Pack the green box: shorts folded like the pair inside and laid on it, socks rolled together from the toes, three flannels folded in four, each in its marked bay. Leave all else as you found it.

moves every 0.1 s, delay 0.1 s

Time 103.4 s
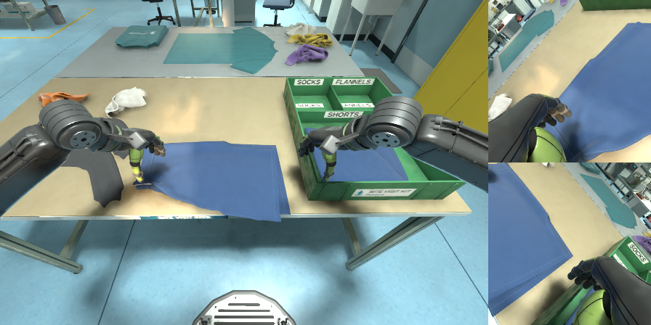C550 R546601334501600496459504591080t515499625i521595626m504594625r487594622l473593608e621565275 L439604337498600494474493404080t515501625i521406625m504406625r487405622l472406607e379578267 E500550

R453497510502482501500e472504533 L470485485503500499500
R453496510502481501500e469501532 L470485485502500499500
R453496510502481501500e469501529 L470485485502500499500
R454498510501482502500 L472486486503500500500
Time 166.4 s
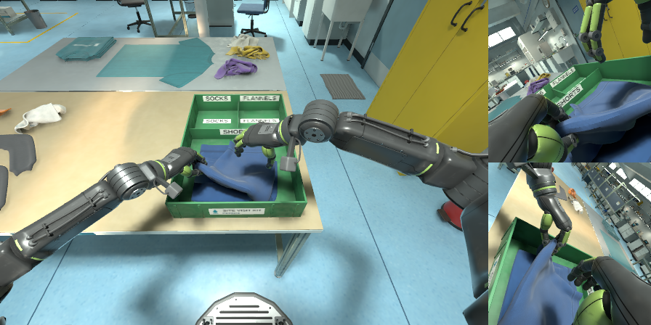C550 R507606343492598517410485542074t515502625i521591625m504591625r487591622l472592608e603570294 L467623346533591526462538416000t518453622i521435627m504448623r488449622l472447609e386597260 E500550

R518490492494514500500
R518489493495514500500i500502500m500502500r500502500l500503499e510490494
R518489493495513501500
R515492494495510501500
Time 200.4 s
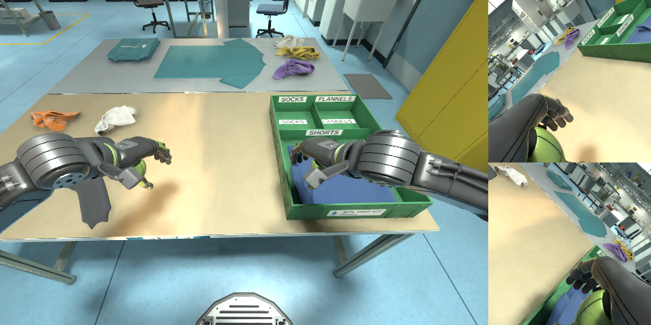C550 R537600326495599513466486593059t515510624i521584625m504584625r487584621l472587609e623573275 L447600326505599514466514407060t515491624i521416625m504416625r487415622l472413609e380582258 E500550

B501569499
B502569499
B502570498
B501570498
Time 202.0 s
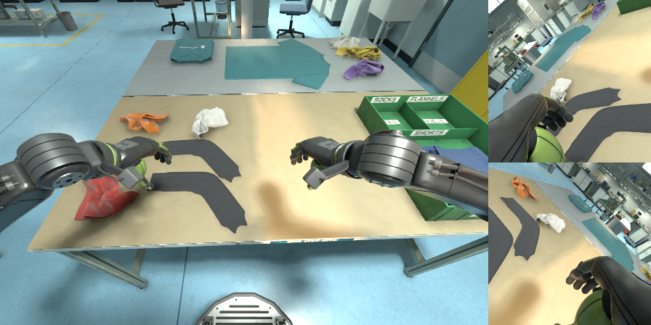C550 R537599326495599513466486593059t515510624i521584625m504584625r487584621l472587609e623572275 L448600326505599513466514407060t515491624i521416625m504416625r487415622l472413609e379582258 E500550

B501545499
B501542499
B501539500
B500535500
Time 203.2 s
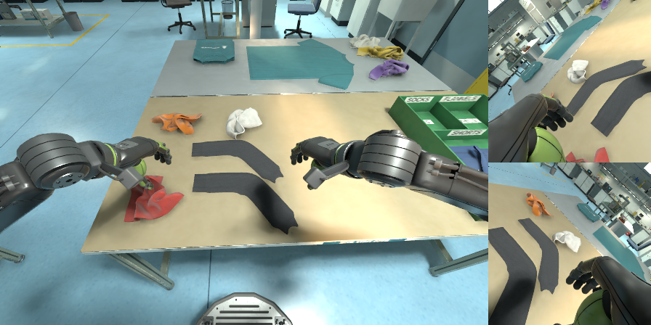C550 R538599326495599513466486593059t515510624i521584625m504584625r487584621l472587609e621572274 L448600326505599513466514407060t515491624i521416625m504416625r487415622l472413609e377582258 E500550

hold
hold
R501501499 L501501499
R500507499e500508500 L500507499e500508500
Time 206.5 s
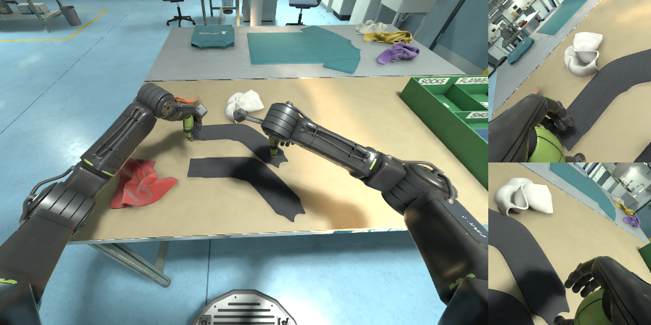C550 R526616363500600504541496591041t515520624i521576625m504577625r488577621l472578609e581584301 L460616383501600503478503402042t515480624i521424625m504422625r488424622l472421610e414589296 E500550

R492510524498515500500t500498500i500499500m500498500 L508510538500497500500t500501500i500501500m500503500
R495510515499510500500i500501500m500499500 L504509523
R499510505 L501509507501499501500
R501510499 L499509499
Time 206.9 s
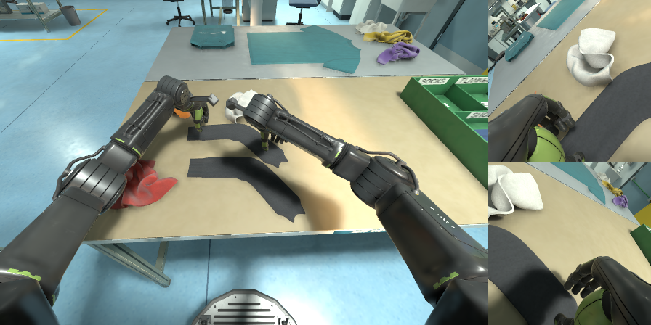C550 R523621373501600500559499581038t515521624i521573625m504575625r488575621l472578609e568583305 L463620398501600501482501402039t515479624i521426625m504425625r488425622l472423610e428584304 E500550

R501510498 L500509498t500501500
R500511498 L500510499
R500511499 L500510500
R500510499 L500510499
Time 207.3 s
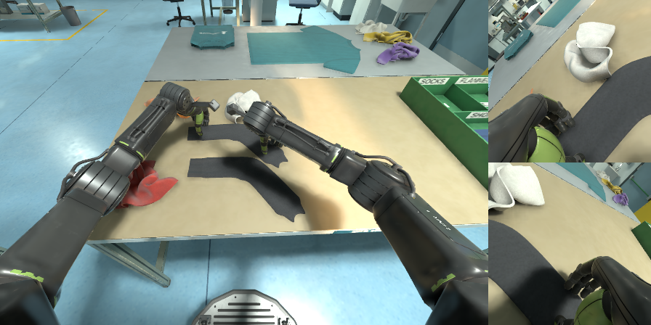C550 R523626373501600501559499581039t515520624i521574625m504574625r488575621l472578609e568585304 L463625398500600502483502402040t515481624i521426625m504426625r488425622l472423610e428585303 E500550

R500509499 L500509498
R500506499 L500506498
Rt500499501
hold
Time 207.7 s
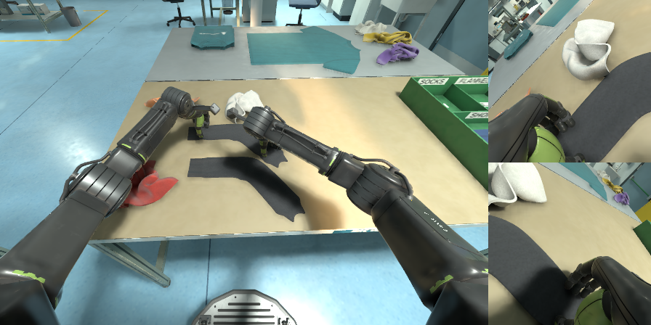C550 R523628374501600502559498581039t515520624i521575625m504574625r488575621l472578609e567587304 L463627399500600503483503402039t515480624i521426625m504426625r488425622l472423610e429586304 E500550

L500506499i500499500
Li500499500
Rt501498500
Lt501500501
Ri500499500 Lm500499500
Rt502498501
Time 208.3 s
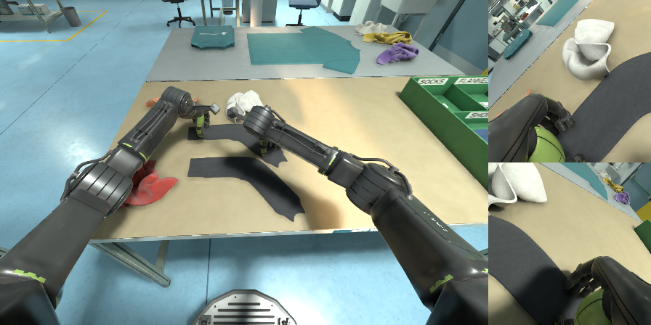C550 R522628374500600501559499581039t514520624i521574625m504574625r488575621l472578609e567587304 L463627400500600502483502402040t514481624i521426625m504426625r488425622l472423610e430586304 E500550

Rt502498501 L500505498
L500504498t502500500
R501506498t502497501
Ri500500501m499501501
hold
Rt503497501
Ri500501500
Rm500501500
Rt503497500
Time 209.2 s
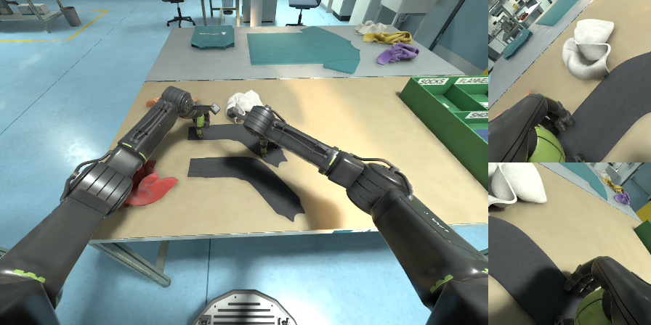C550 R523628374500600501559499581039t515519624i521574626m504574625r488575621l472578609e567587304 L463627399500600502482502402040t514481624i521426625m504425625r488425622l472423610e429586304 E500550

Rm501501500 Lt503501500
R501505498i500502499
Re501499501 Li500499501
Lm501500501
R500504498
Ri500500501
Ri500499501
hold
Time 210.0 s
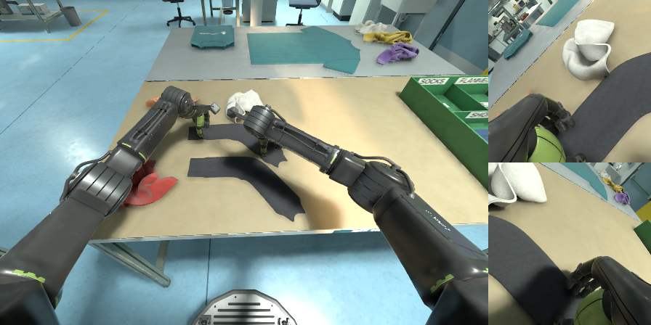C550 R523628374501600501559499581040t516519624i521575625m504575625r488575621l472578609e568586305 L463627399500600503483503402040t516481624i521426626m505426626r488425622l472423610e429586304 E500550

Lt501500501i501498500m499500500
Rt501497501
Lt500500501
Lm500500499
hold
Ri500499499m499500500 Li500500499
Rt501497500 Lt500501499
Li499500499
Li499500500
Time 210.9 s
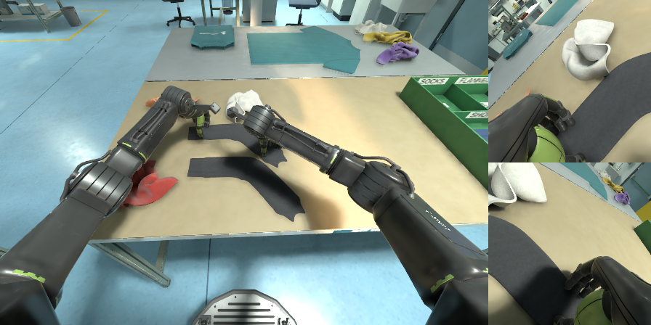C550 R523628374500600501559499581039t516519624i521574625m504574625r488575621l472578609e568586304 L463627399500600502483502402040t515481624i522425625m504426625r488425622l472423610e429586304 E500550

Rt500500501i500499501m500498500r500498500l500498500 Lt500498500i500501501m500501501r500503500l500501500
Rt500508499i500497500r500494500l500494500 Lt500491499i500503500m500501500r500505500l500505500
Rt502523494i500489498m501494498l500494500 L499504499t502477495i500511498m500505499
Rt503534488i500483495m501490497r500495500l500494500 Lt503465488i499519495m500510497r500504500l500505500
Rt502524492i500487497r500496500l500496500 Lt503473490m500510498r500504500l500504500
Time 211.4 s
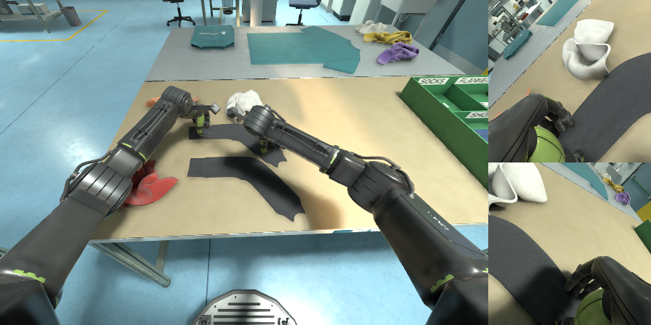C550 R522628374500600501559499581028t516527623i521570625m504571625r488570621l472572609e568586304 L463627399500600502483502402028t515472623i521429625m504428625r488429622l472427610e429586304 E500550

Rt500505500i500496500m500496500r500495500l500495500 Lt501491498i500507499r500505500l500506500
Rt499493504i500500501r500495500l501495500 Lt500504503i500502501m500502501r500506500l500506500
Rt499491505i500501502m500499502r500495500l501495500 Lt499507504i500501501r500505500l501505500
Rt499492503r500496500l500496500 Lt499508503i500500501m500501501r500504500l501504500
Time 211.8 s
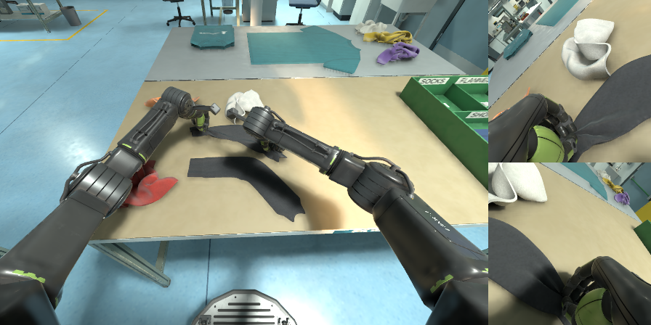C550 R523628373501600502559498581002t517544619i521560623m504564623r488565621l472566610e568586304 L463627399500600503483503402001t517454618i521439623m504437623r488435622l472433610e429586303 E500550

Rt499493502i500503501m500501501r500499500l500499500 Lt499507503i500498501m500499501r500501500l500501500
Rt499491502i500506501m500503501r500503500l500504500 Lt499510503i500495502m500497502r500497500l500497500
Rt499488502i500508501m500505501r500507500l500507500 L500502498499500500500t499513503i500493502m500495502r500493500l500493500
Rt500488502i500507501m500505501r500507500l500507500 Lt499513502i501492501m500494501l500493500
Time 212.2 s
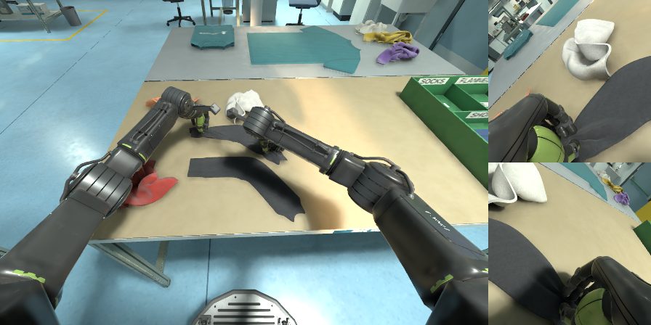C550 R523628373501600502559498581011t515536622i521561624m504563624r488562621l473564610e568586304 L463627399500600503483503402009t516462622i520439624m504437624r488437622l472435610e429586304 E500550

Rt500489502i500506501m500505501 Lt500512502i501493501r500496500
Rt500491502i500505501m499504501 Lt500510502i501495501m500496501
Rt500491502 L499504498t500509502i500496501m500497501
Rt500496502i500501501m500500501r500498500l500498500 Lt500504501i500499500m500500501r500503500l500502500
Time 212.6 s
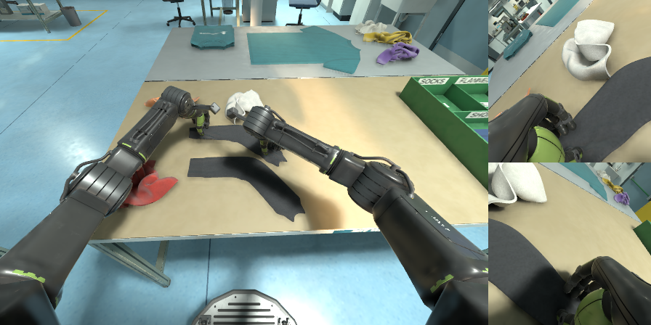C550 R523628374501600502559498581024t515528623i521568625m504568625r488569621l472571610e568586304 L463627399500600502482502402025t515472624i521432625m504432625r488431622l472429610e429586304 E500550

Rt501507499i500497500m500498500r500495500l500495500 Lt501494499i500503500m500501500r500506500l500506500
Rt502522493i500489497m500494498 Lt502483496i499509498m500504499
Rt504533487i500483494m500490496r500496500l500496500 Lt503474491i499513496m500506497
Rt502523491i500487496m501493498r500497500l500497500 Li499511497m500506498r500502500l500502500
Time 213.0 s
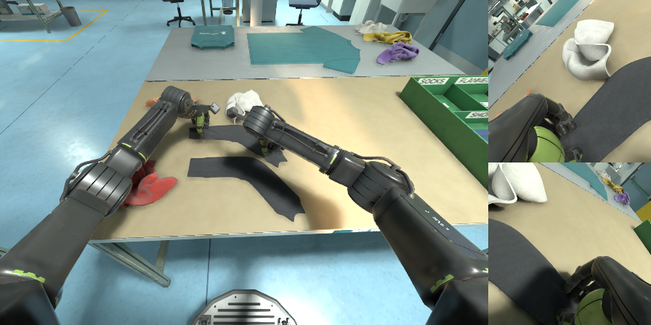C550 R522628374501600501559499581017t516534623i521565625m504567625r488565622l472567610e568586304 L463627399500600502482502402020t515468623i521434625m504433625r488436622l472434610e429586304 E500550

Rt501506498i500495499r500497500 Lt501492497i500505499r500502500l500502500
Rt500500501i499497500m500500501l500498500 Lt500501501i500501500m500501501l500502500
Rt499497502i499499501m500501501r500497500l500497500 Lt499504502i500500501m500500501r500502500l500502500
Rt499496502r500497500 Lt500501501i500502500m500501500r500502500l500502500
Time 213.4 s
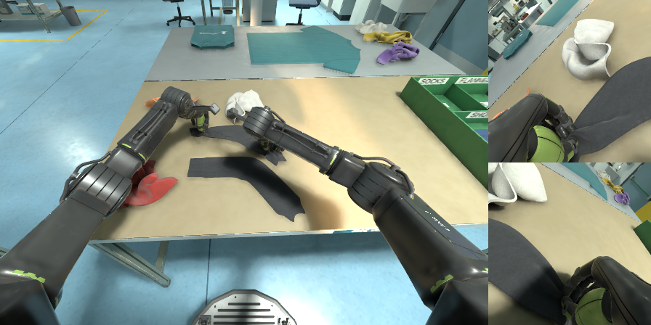C550 R523628373501600502559498581000t517546619i521560623m505560623r488562622l472564610e568586304 L463627399500600502482502402002t517456620i520440623m504438623r488438622l472436610e429586304 E500550

Rt499496502i500500501m500500501l500497500 Lt500499500r500502500l500502500
Rt500502500i500498500m500499501r500498500 Lt501492498i500505499m500503500r500502500
Rt501512495i500493498m500496499 Lt502481491i500511496m500506498
Rt503522489i500487495m500493497r500498500l500499500 Lt503476488i500514495m500507498l500501500
Rt503524487i500486494m500493497l500498500 Lt503476487i499515494m500507497r500502500l500502500
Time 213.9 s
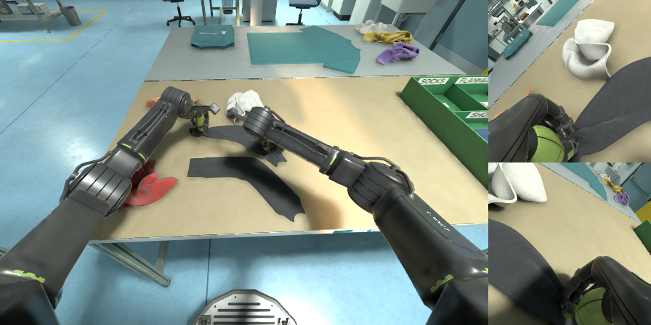C550 R523628373501600502559498581000t516545621i521558624m504558623r488558622l472560610e568586304 L463627399500600503482503402000t517456621i521441624m504440623r488441622l472439610e429586304 E500550

Ri499485494m500494498 Li499516494
Rt503522488r500499500 Lt503476487i499517494m501508498r500502500l500502500
Rt504522488i499484494m500494499r500498500l500499500
Rm500494498l500498500 Lt503475486m501508497r500502500l501502500
Rt504523487i499482493r500498500 Lt503474486i499518493m500508497l501502500
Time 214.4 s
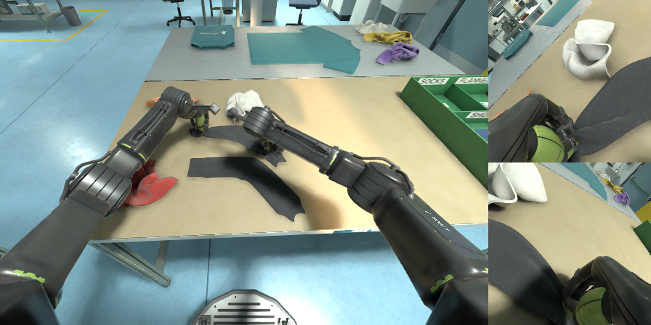C550 R523628374501600502559498581000t515548620i521558624m504555623r488556622l472558610e568586304 L463627399501600503482503402000t517456621i520441624m504442624r488444622l472441610e429586304 E500550

Rm501493497r500498500l500498500 Lr500502500
R501503499 Li500519493m500508497
Ri500482492 Lt504473485i501519492m501509496l500501500
Rr500499500 Li501520492r500501500
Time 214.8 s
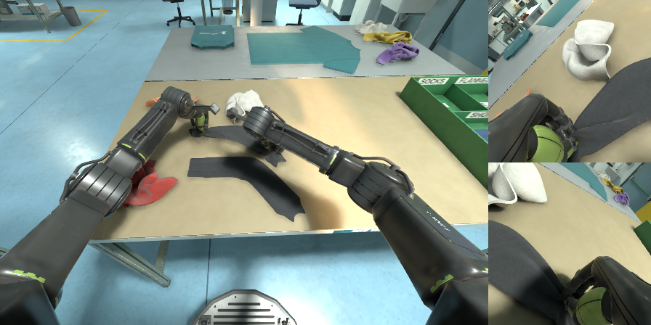C550 R522628374501600502559498581000t514551619i519558624m504556624r488554622l472556610e568586304 L463627399501600503482503402000t516456621i519441625m504442624r488446622l473443610e429586304 E500550

Ll500501500
Lt502472485
Lr500501500l500501500
hold
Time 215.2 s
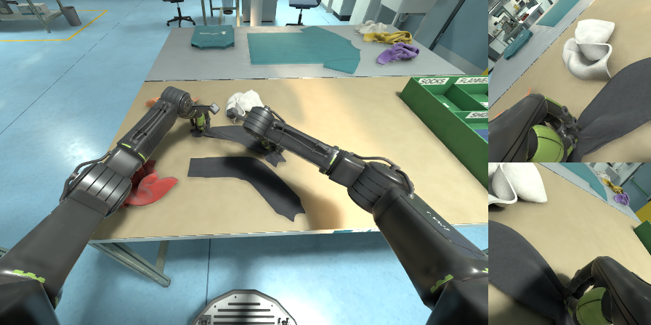C550 R523628374501600502559498581000t514551619i520558624m504556624r488553622l472556610e568586304 L463627399501600503483503402000t517452620i526444625m504443624r488446622l473444610e429586304 E500550

Lm500509496l500501500
hold
hold
Lm501510496r500501500l500501500
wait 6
R501494497 L500495496
R501486495 L500486495
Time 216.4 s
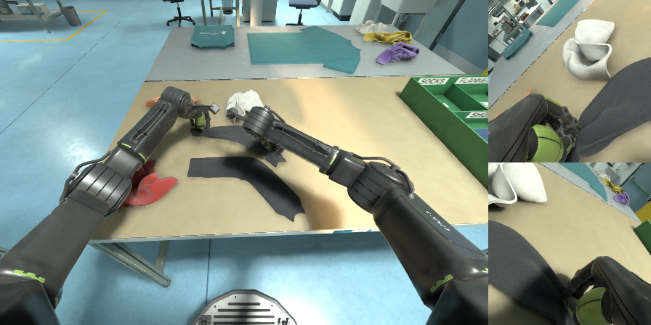C550 R522628374501600502559498581000t514551619i520558624m504556624r488553622l472556610e568586304 L463627399500600503483503402000t516450620i526444624m503443624r488448622l473446610e429586304 E500550

R501479495i500481492m500492496l501499500 L501479495
R501477495 L500477495
R501477495 L500477495
R501480493t506520488m501491496 L501479494e494492501
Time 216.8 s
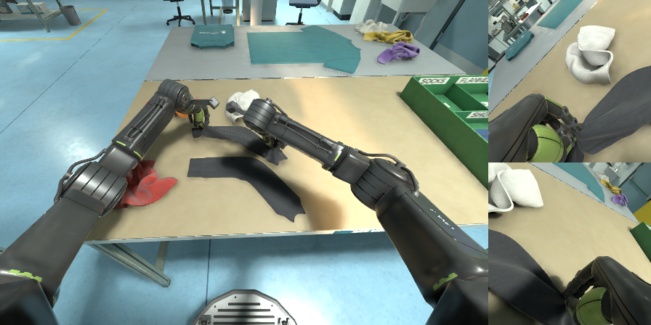C550 R523621371501600501559498581000t514551619i518558625m503556624r488553622l473555610e569584304 L463620397500600502483502402000t516449619i527445624m503443625r488448622l473446610e427585303 E500550

R502487485 L504487486500501500500
R504495475500501500500 L505495477
R505499470 L506499472500501500500
R505499469500501500500e513506494 L506498472500501500500
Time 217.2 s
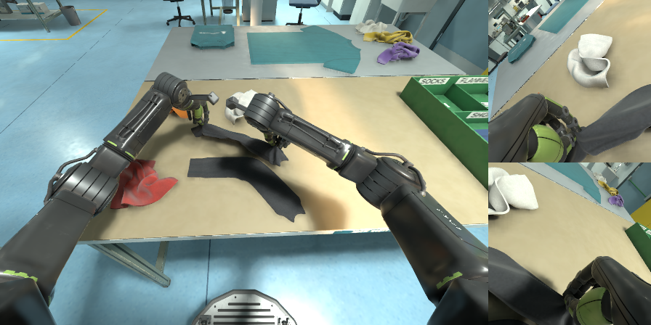C550 R524616365501600501559498580000t513551619i517558625m503556624r488553622l473555610e572584304 L464615391500600502482502402000t516449619i527445624m503443625r488448622l473446610e422585301 E500550

R505500470 L507499473
R506500471499501500500 L507499473499501500500
R505499471499502500500e514494498 L506499473499502500500
R505499470e518477504 L506499473
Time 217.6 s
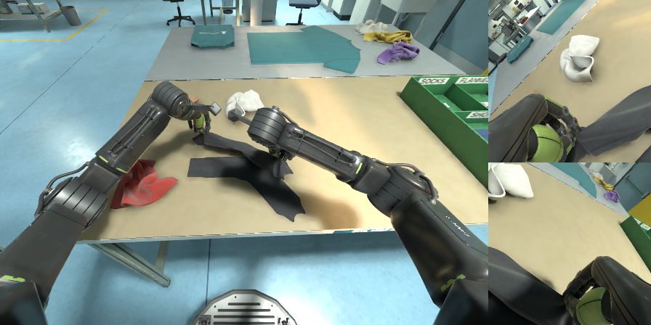C550 R526616353501600502560498580000t513551619i517558625m503556624r488553622l473555610e578587301 L466615380500600502481502402000t516449619i527445624m503443625r488448622l473446610e417590297 E500550

R506499470500501499500e519471506 L506499473
R506499470499501500500e515472505 L507499473500501500500
R505499470499502500500e512473505 L506499473500502500500
R505499472e508476504 L506498475
